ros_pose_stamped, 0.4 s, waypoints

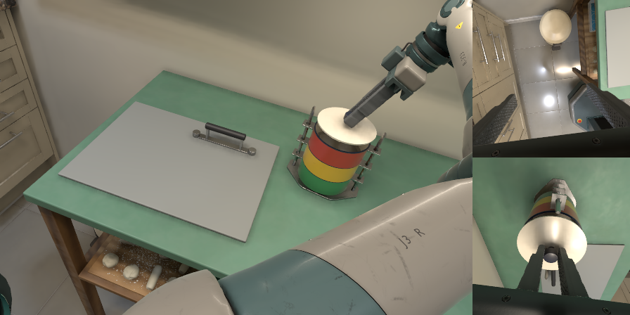R 722 -430 202, 5 37 -93, -99 15 1, 24. L 587 403 330, 0 0 -100, 0 -100 0, 128. Base. Camera 82 -320 584, 72 15 -68, 31 -94 13
right_pose: {position: {x: 0.7218, y: -0.4297, z: 0.2023}, orientation: {x: -0.640, y: 0.744, z: 0.127, w: 0.142}}
right_gripper: {position: 0.0245}
left_pose: {position: {x: 0.5869, y: 0.4032, z: 0.3299}, orientation: {x: 1.000, y: 0.000, z: -0.001, w: 0.001}}
left_gripper: {position: 0.1280}
base: {forward: 0.0000, left: 0.0000, turn_left: 0.000}

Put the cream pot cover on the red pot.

right_pose: {position: {x: 0.7218, y: -0.4299, z: 0.1795}, orientation: {x: -0.640, y: 0.744, z: 0.126, w: 0.143}}
right_gripper: {position: 0.0002}
left_pose: {position: {x: 0.5867, y: 0.4032, z: 0.3299}, orientation: {x: 1.000, y: 0.000, z: -0.001, w: 0.001}}
base: {forward: 0.0003, left: 0.0002, turn_left: 0.001}
